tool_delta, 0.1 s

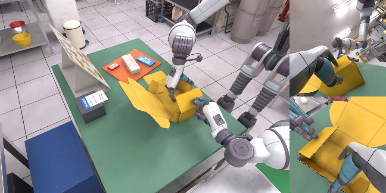R 180 689 679, 42 91 7, -75 38 -54, 81, tips 20 -20 150, 22 108 155, 8 55 89. L 224 640 533, -38 57 73, 26 82 -51, 23, tips 21 -29 153, 22 -91 155, 9 -54 93. Base. Camera 731, -1 72 69, 100 1 0

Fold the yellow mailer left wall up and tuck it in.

R497503521505500501485t502512504i500503500m500500500 L497496507500500500499t500500500i500503500m500500500 B500500500
